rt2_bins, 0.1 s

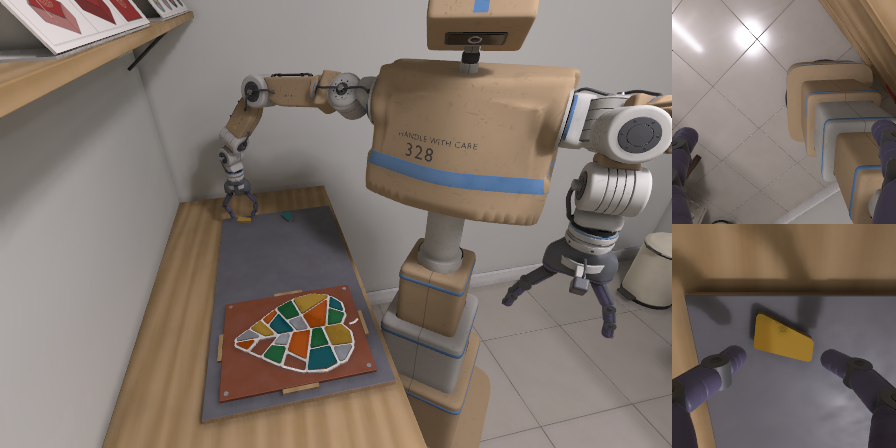R 36 -731 52, 0 0 -100, -62 78 0, 56, tips 0 -37 146, 0 36 147. L 324 260 285, 0 0 -100, 0 -100 0, 126, tips 0 75 146, 0 -74 147. Base. Camera 868 157 753, -72 -42 -55, -49 87 -3

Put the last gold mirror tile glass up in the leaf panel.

0 128 128 126 128 128 128 146 128 130 128 128 126 128 128 128 128 128 128 128 0 128 128 128 128 128 128 128 128 128
